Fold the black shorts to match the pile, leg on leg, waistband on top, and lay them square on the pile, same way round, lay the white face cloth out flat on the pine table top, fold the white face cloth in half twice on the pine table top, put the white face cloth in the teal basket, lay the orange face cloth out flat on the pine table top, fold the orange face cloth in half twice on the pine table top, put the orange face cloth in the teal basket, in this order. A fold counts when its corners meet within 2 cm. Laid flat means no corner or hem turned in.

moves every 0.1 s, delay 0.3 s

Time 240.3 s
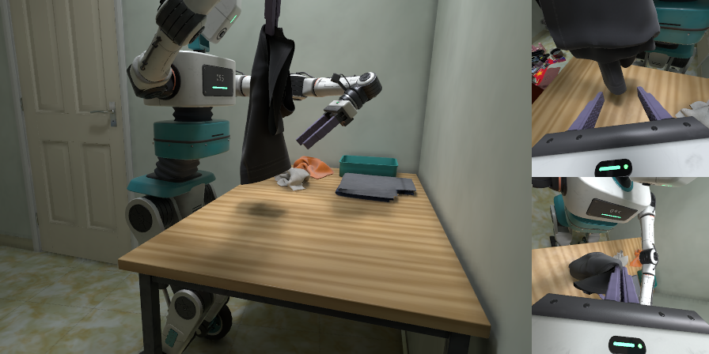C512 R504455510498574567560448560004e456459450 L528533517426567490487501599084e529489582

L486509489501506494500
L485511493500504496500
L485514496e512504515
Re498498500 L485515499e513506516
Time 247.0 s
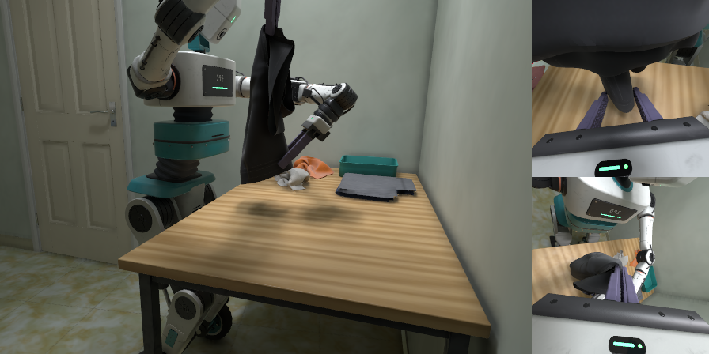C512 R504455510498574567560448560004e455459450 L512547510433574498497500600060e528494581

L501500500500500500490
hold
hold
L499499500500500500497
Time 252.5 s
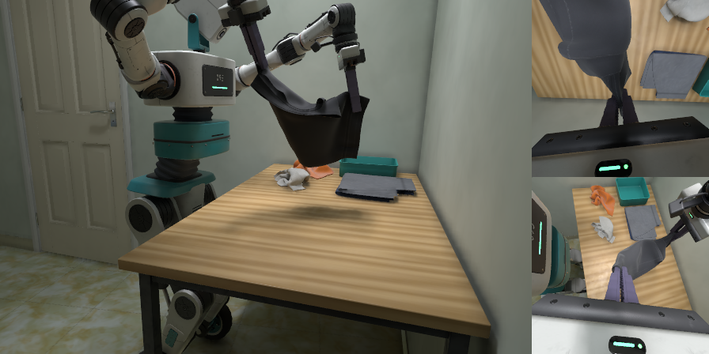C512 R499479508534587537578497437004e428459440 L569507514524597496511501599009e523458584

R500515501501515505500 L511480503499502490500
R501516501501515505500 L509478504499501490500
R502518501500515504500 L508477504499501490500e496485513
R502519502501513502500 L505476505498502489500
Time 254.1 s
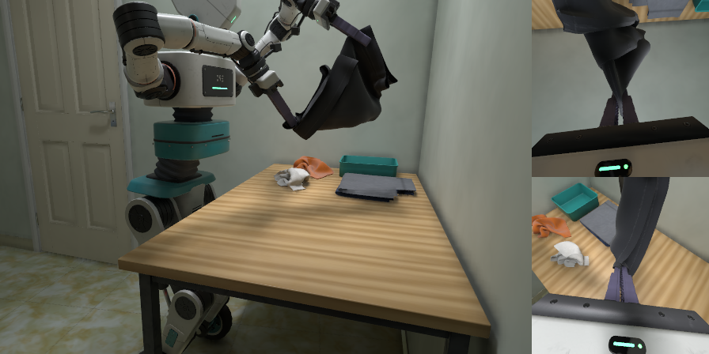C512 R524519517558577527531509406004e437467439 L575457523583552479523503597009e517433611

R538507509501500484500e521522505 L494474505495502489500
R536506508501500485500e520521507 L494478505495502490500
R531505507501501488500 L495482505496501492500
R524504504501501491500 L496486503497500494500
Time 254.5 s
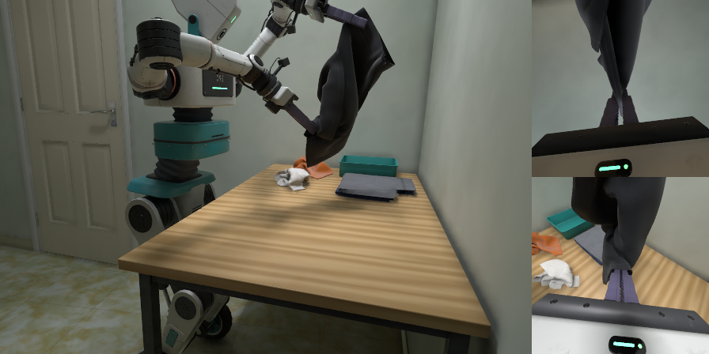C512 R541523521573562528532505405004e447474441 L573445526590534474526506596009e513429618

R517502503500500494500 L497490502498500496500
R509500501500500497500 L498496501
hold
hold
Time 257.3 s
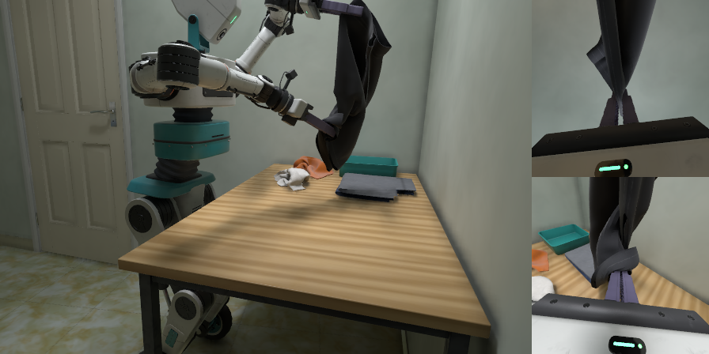C512 R554525524584547528532501405003e455484444 L571438528593521471528509596009e511427622

hold
hold
hold
hold
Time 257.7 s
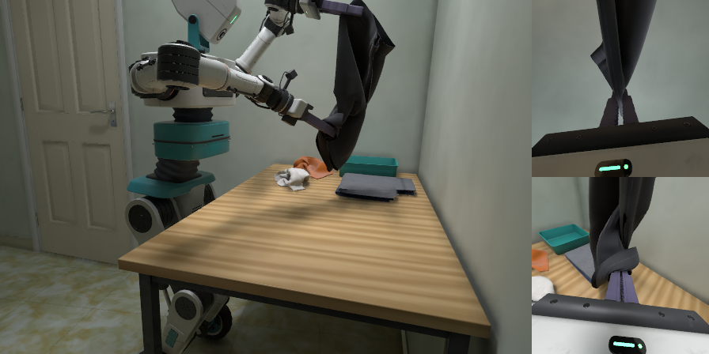C512 R554525524584547528532501405003e455484444 L571438528593521471528509596009e511427622

hold
hold
hold
hold
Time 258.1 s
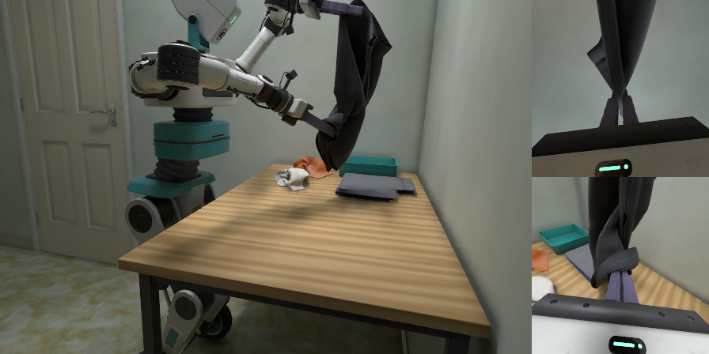C512 R554525524584547528532501405003e455484444 L571438528593521471528509596009e511427622

hold
hold
hold
hold
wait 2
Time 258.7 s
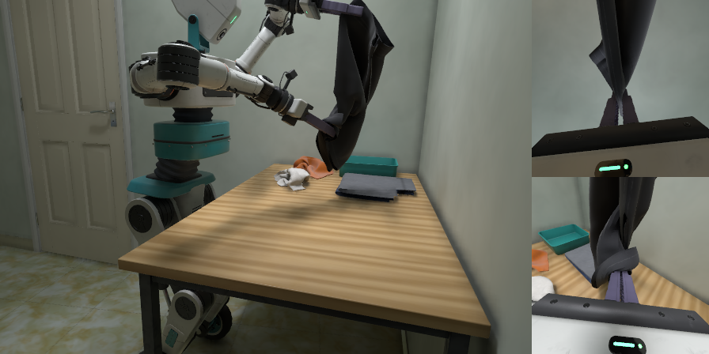C512 R554525524584547528532501405003e455484444 L571438528593521471528509596009e511427622

hold
hold
hold
hold
hold
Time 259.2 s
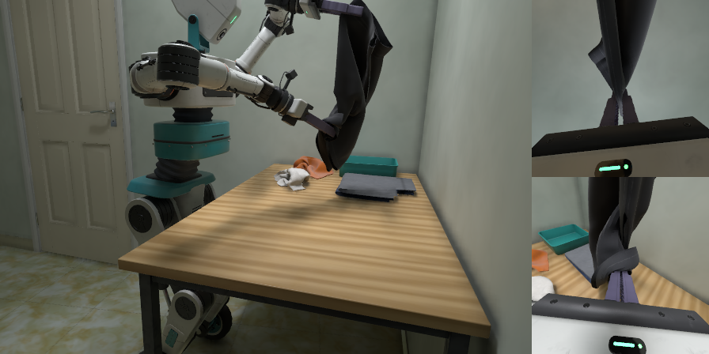C512 R554525524584547528532501405003e455484444 L571438528593521471528509596009e511427622

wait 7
R500499500
hold
R500500500
hold
R500501500500500500510
hold
hold
hold
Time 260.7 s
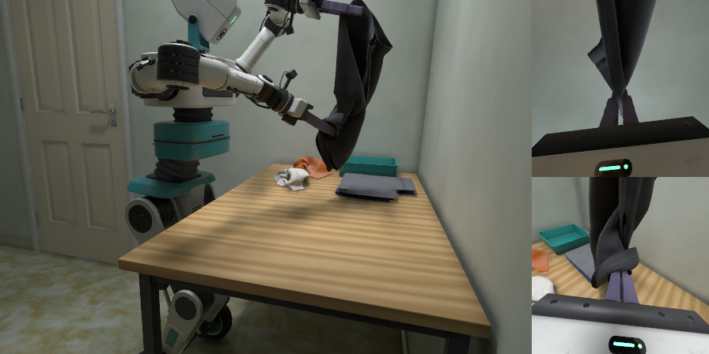C512 R554525524584547528532501405003e455484444 L571438528593521471528509596009e511427622

hold
R499499500
R498499500
R497498499
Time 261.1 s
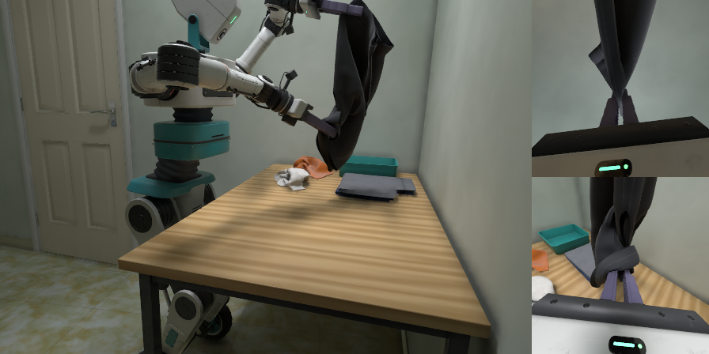C512 R554525524584547528532501405013e455484444 L571438528593521471528509596009e511427622

R494497498500500500503
R488495496
R483493493500500500505
R479494490
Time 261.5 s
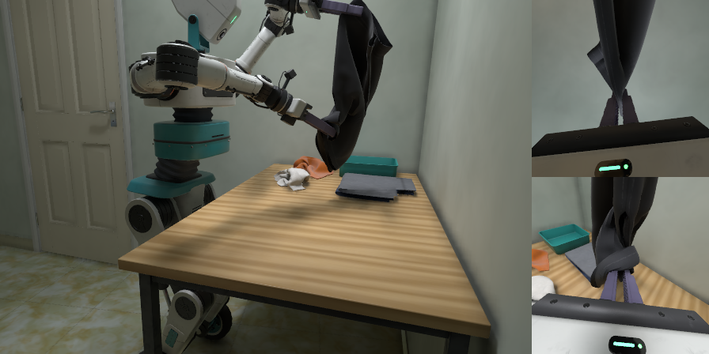C512 R553525524584547528532501405013e454484443 L571438528593521471528509596009e511427622

R477497488500500500515
R476500486500498500500e470497489
R477504485500496500514
R479509485500495500500
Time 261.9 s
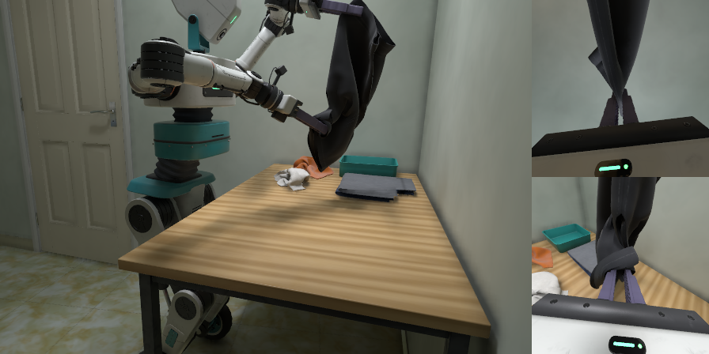C512 R545522521584547528532500405028e448483440 L571438528593521471528509596009e511427622

R481514485500495500512
R482516486500496500500
R485518486500497500508
R488517488500497500500
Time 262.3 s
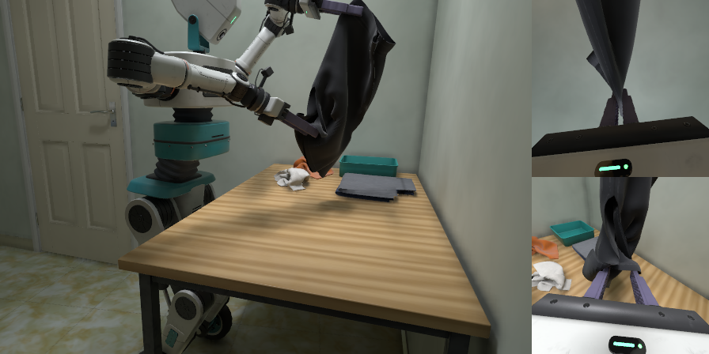C512 R535525514582547533537500407057e433483436 L571438528593521471528509596009e511427622

R491516490500497500503
R494512492
R496508495500499501500
hold
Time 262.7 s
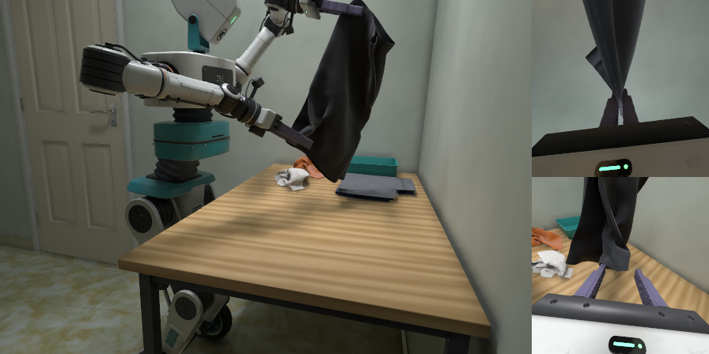C512 R529532508581546537542500409071e421487434 L571438528593521471528509596009e511427622

R500501499
R500501500
hold
hold
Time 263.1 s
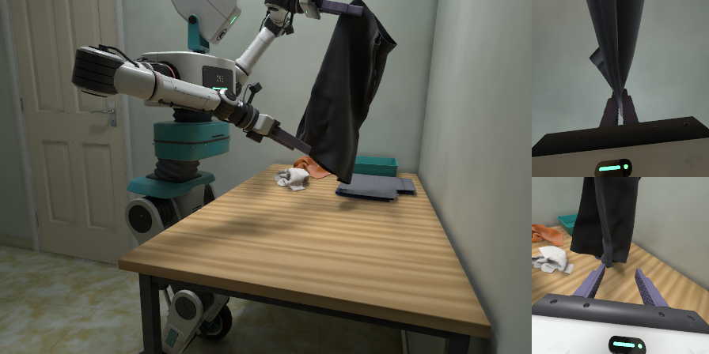C512 R528535507580547538543500410071e417488434 L571438528593521471528509596009e511427622

hold
hold
hold
hold
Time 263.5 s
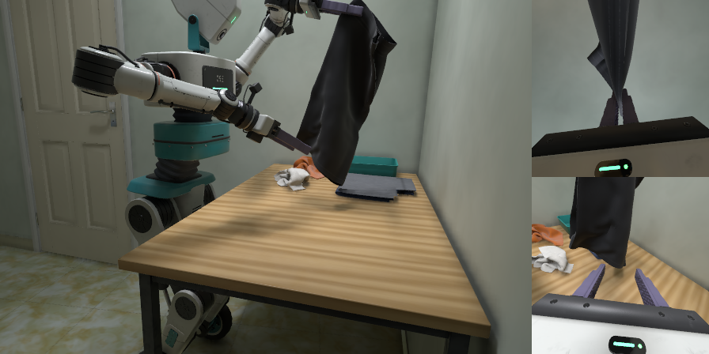C512 R528535507580547538543500410071e418488434 L571438528593521471528509596009e511427622

hold
hold
hold
hold
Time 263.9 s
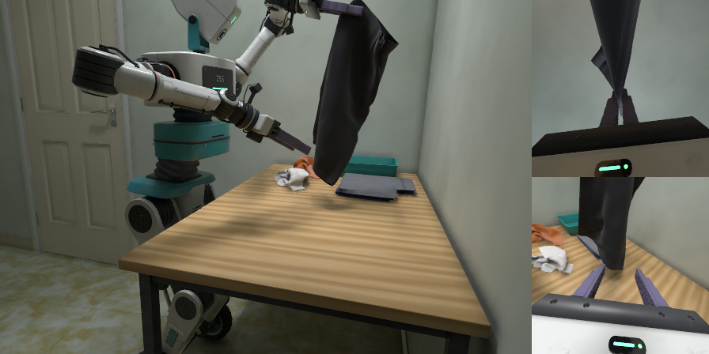C512 R528535507580547538543500410071e418488434 L571438528593521471528509596009e511427622

hold
hold
hold
hold
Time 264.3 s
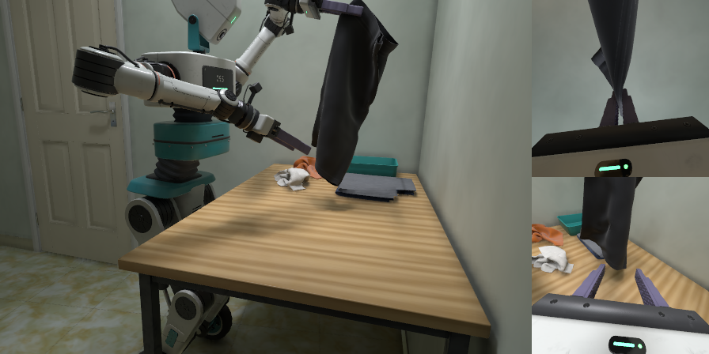C512 R528535507580547538543500410071e418488434 L571438528593521471528509596009e511427622

hold
hold
hold
hold
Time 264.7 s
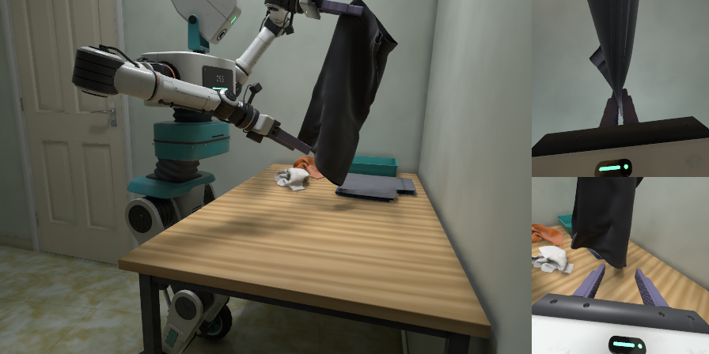C512 R528535507580547538543500410071e418488434 L571438528593521471528509596009e511427622

hold
hold
hold
hold
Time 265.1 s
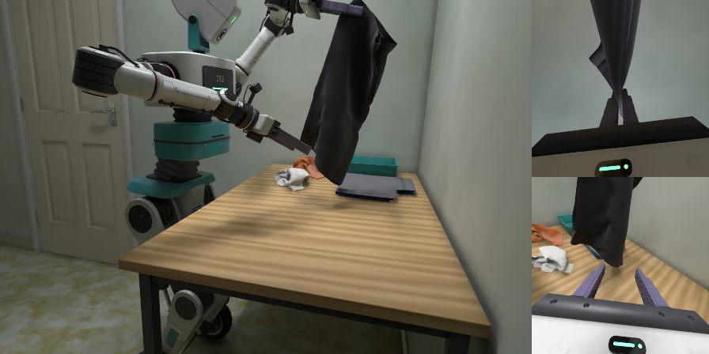C512 R528535507580547538543500410071e418488434 L571438528593521471528509596009e511427622

hold
hold
hold
hold
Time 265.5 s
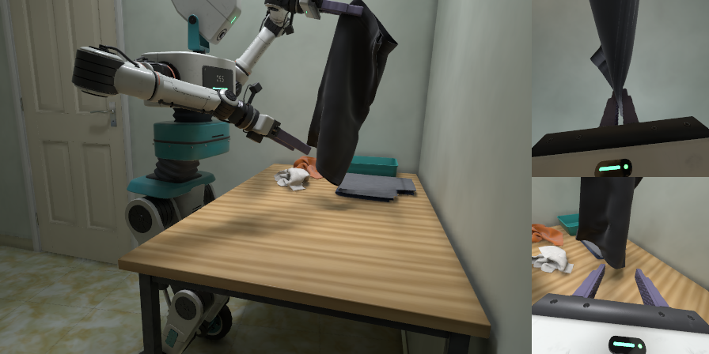C512 R528535507580547538543500410071e418488434 L571438528593521471528509596009e511427622

hold
hold
hold
hold
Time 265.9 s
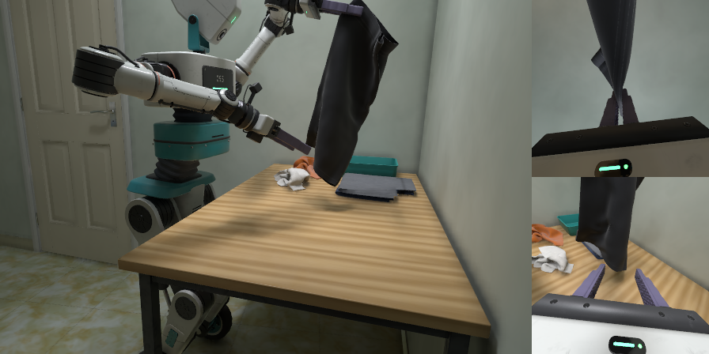C512 R528535507580547538543500410071e418488434 L571438528593521471528509596009e511427622

hold
hold
hold
hold
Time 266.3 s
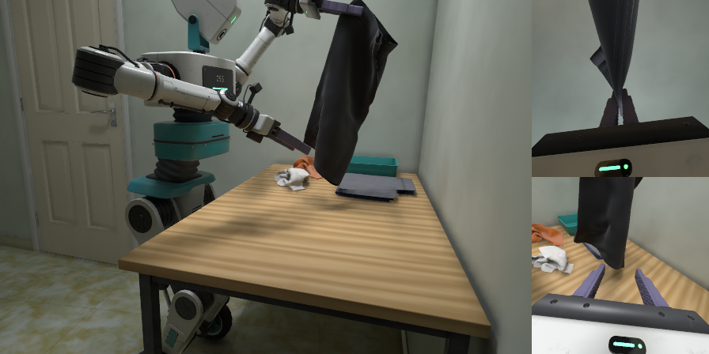C512 R528535507580547538543500410071e418488434 L571438528593521471528509596009e511427622

hold
hold
hold
hold
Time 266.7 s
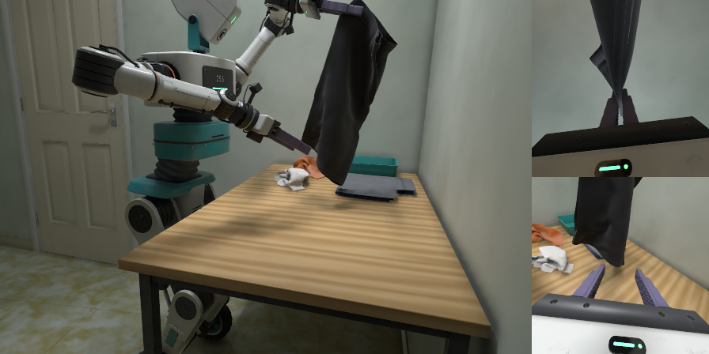C512 R528535507580547538543500410071e418488434 L571438528593521471528509596009e511427622

hold
hold
hold
hold
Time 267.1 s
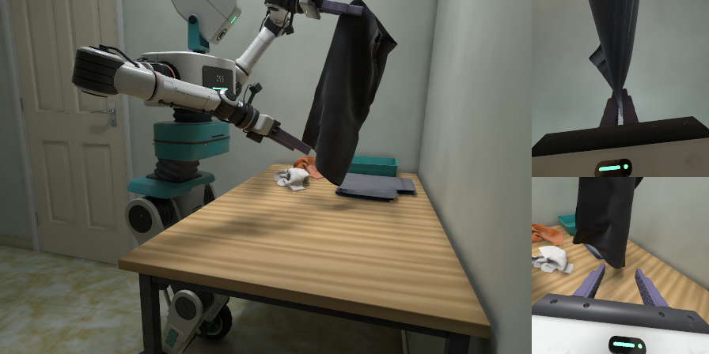C512 R528535507580547538543500410071e418488434 L571438528593521471528509596009e511427622

hold
hold
hold
hold
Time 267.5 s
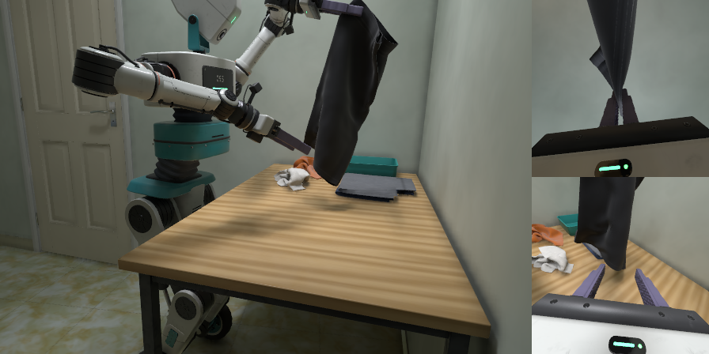C512 R528535507580547538543500410071e418488434 L571438528593521471528509596009e511427622

hold
hold
hold
hold
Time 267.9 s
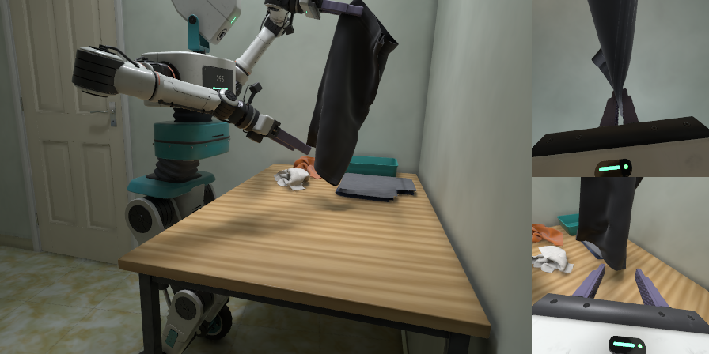C512 R528535507580547538543500410071e418488434 L571438528593521471528509596009e511427622

hold
hold
hold
hold
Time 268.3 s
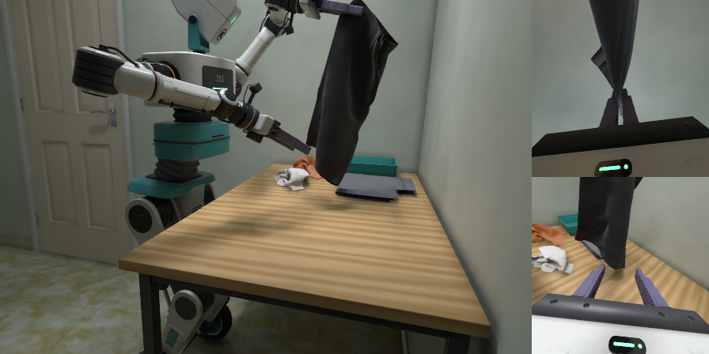C512 R528535507580547538543500410071e418488434 L571438528593521471528509596009e511427622

hold
hold
hold
hold
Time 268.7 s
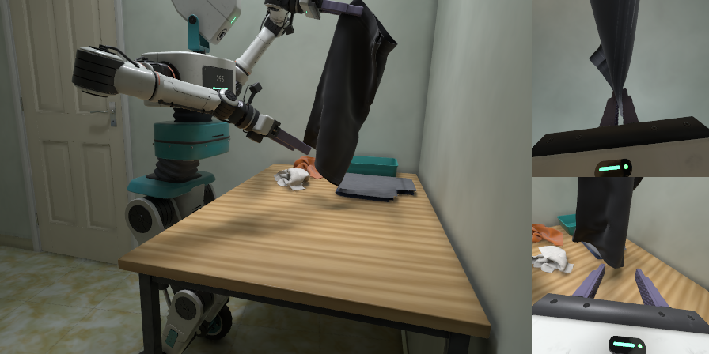C512 R528535507580547538543500410071e418488434 L571438528593521471528509596009e511427622

hold
hold
hold
hold
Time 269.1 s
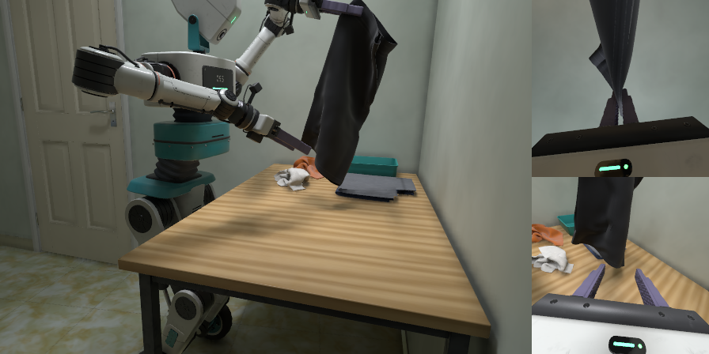C512 R528535507580547538543500410071e418488434 L571438528593521471528509596009e511427622

hold
hold
hold
hold
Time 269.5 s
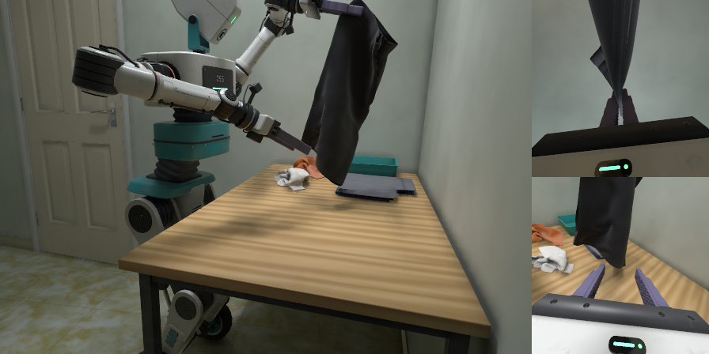C512 R528535507580547538543500410071e418488434 L571438528593521471528509596009e511427622

hold
hold
hold
hold
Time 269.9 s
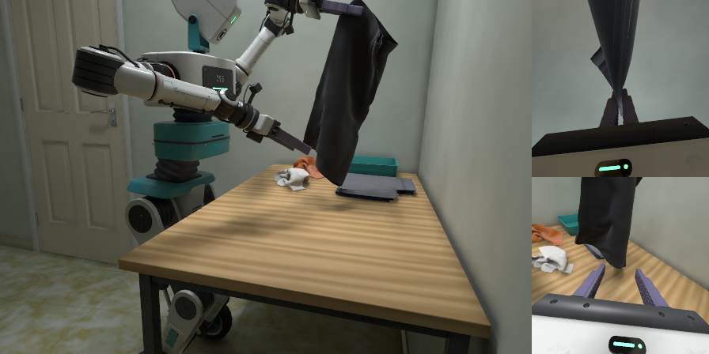C512 R528535507580547538543500410071e418488434 L571438528593521471528509596009e511427622

hold
hold
hold
hold
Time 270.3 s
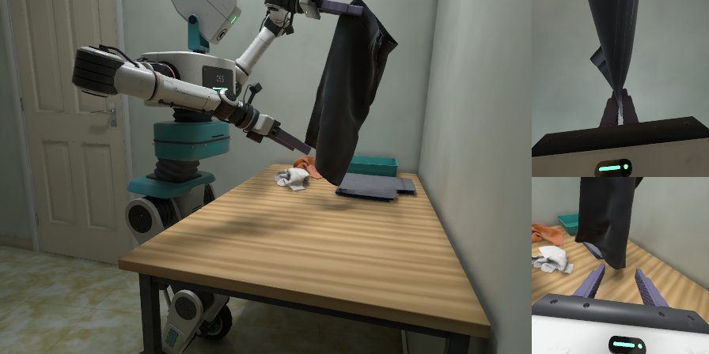C512 R528535507580547538543500410071e418488434 L571438528593521471528509596009e511427622

hold
hold
hold
hold
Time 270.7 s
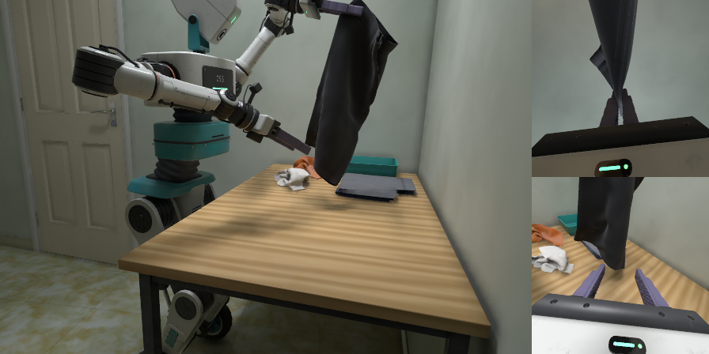C512 R528535507580547538543500410071e418488434 L571438528593521471528509596009e511427622

R500499501 L500499501500499500500
R501498503 L501499502500498500500
R501496505499501501500 L502500504500497500500
R501496506499502502500 L502500505500496500500
R502494508499502502500e513492501 L503499506500494500500
R502494509499502502500 L503499506500493500500
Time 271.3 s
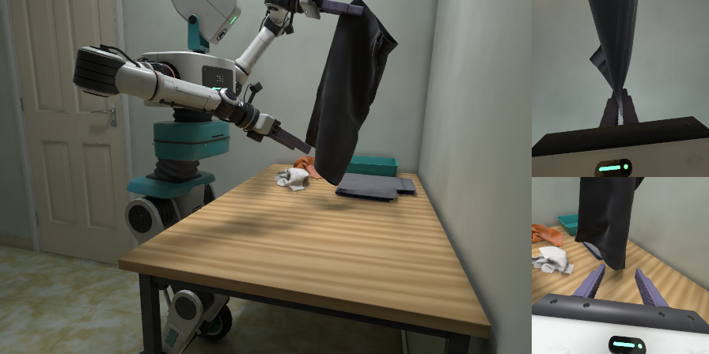C512 R528535508580547538543500410071e418488434 L571438528594521473526509596009e511427622

R503494509499502502500 L504500506500493500500
R502494510500502502500 L504500507500493500500
R502493510499502502500 L504499507500493500500
R503493509499502502500 L504499507500493500500
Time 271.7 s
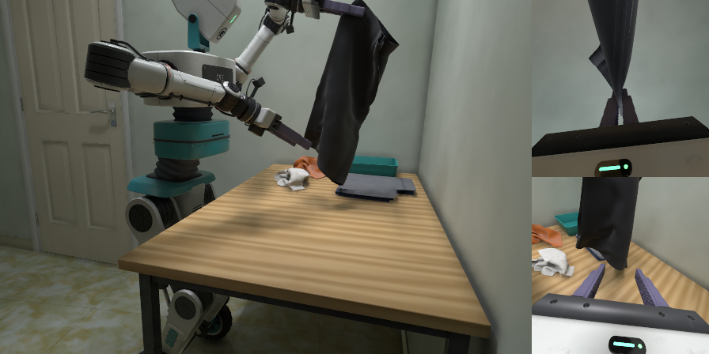C512 R529532511579550535540500408071e423485434 L572438531596521481517508598009e510426619

R503494509500502502500 L503500507500493500500
R503494509500502502503 L504500506500493500500
R502493510499502502500 L504500506500493500500
R502493510499502502500 L504499507500493500500
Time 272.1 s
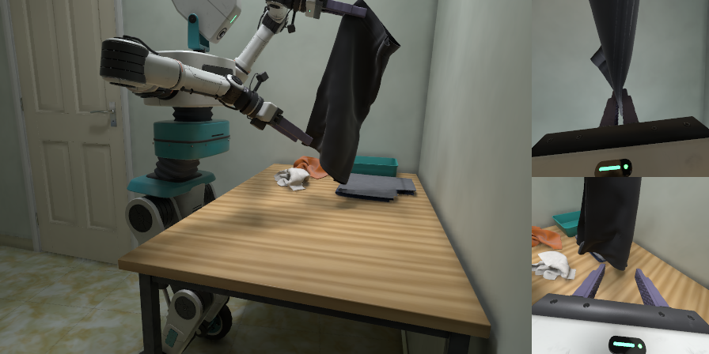C512 R530529515579553532537501407071e430483435 L574437534597521491507508599009e509425615

R502494510499501502500 L504499507500494500500
R503494509499501502500 L504499507500494499500
R503494509499502502500e516488507 L504500506500493499500
R503493509499502502500 L503500506500493500500
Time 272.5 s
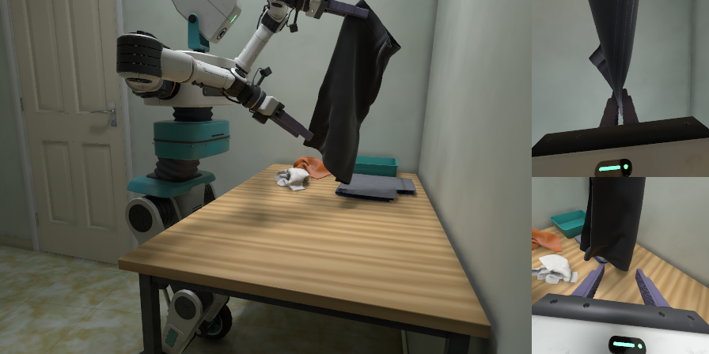C512 R531526519578556529534501406074e437481437 L576437537598521502497508600009e508425611

R502494509499502502500 L503499507500493500500
R502494509500502502500 L504499507500493500500
R502493510500502502500 L504500506500493500500
R502493509499502503500 L504500507500493500500
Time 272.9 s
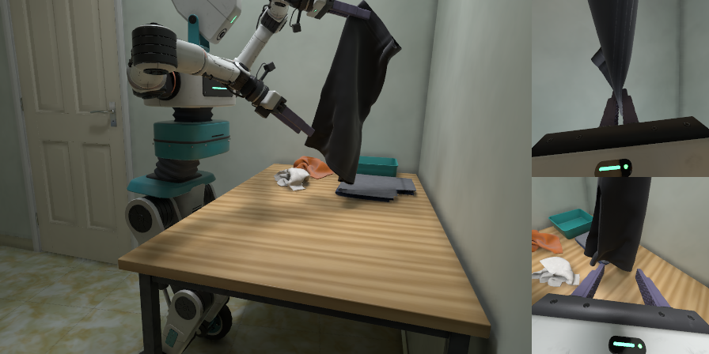C512 R533524523577559526532501405074e444476440 L578438539597521511487508599009e508426607

R503494509499502502500 L504499507500494500500
R503493509499502502500 L504499507500493500500
R502494510499502502500 L504500506500493500500
R502494510499502502500 L504500506500493500500
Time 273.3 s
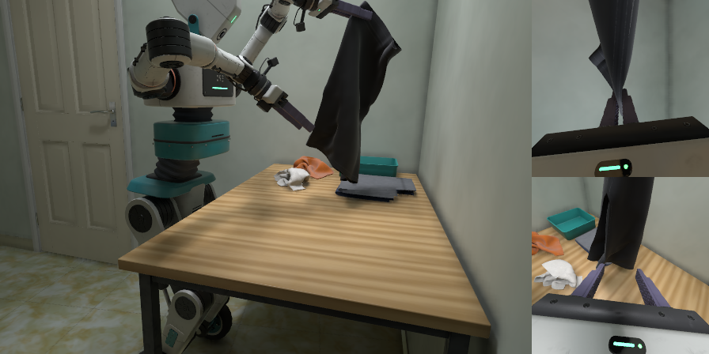C512 R534521527575562523529501404074e451473443 L580438542595521522476508597009e507427603

R503493509499502502500 L504499507500494500500
R503493509499502502503 L504499507500494499500
R502494510500502502500e510488512 L504499507500493499500
R502494509500502502500 L504500506500493500500
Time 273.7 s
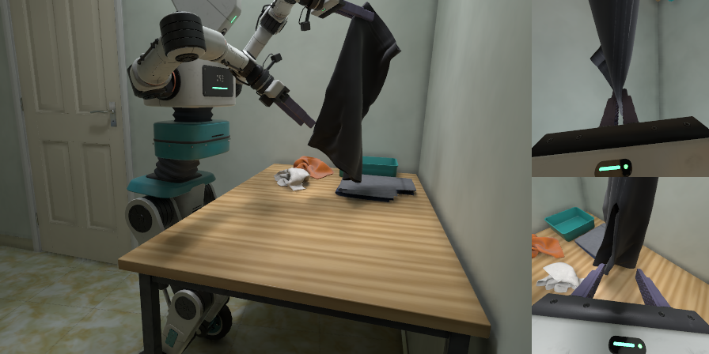C512 R535518531574564520526500403074e457469448 L582438545593521532466508594009e507429598

R502494509499502502500 L503500506500493500500
R503493510499502502500 L503499506500493500500
R502494509499501502500 L503499506500494500500
R501495507500501502500 L503499505500495500500
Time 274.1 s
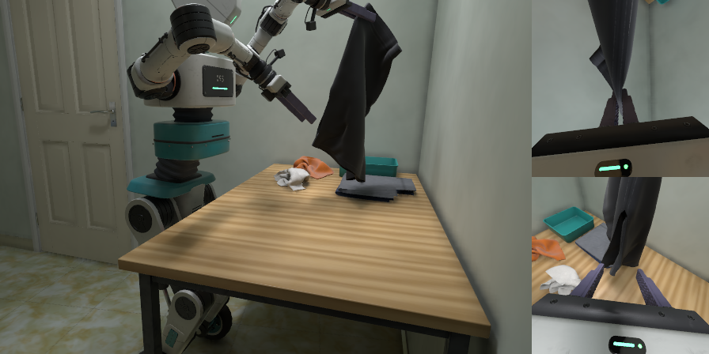C512 R536516535572567517523501403077e462464453 L584438548589521541457508590009e507431594

R501496505500501501500 L502500503500497499500
R501497503 L501500502500498499500
L500499502500499500500
L500499501
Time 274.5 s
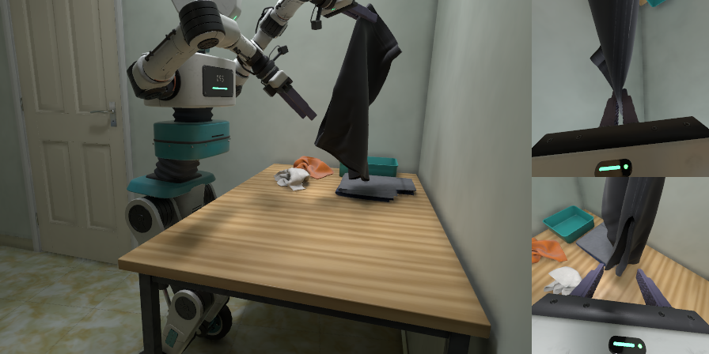C512 R537513539571569515521500402077e465461457 L585437550585521548449508586008e507433590

R500500500
hold
hold
hold
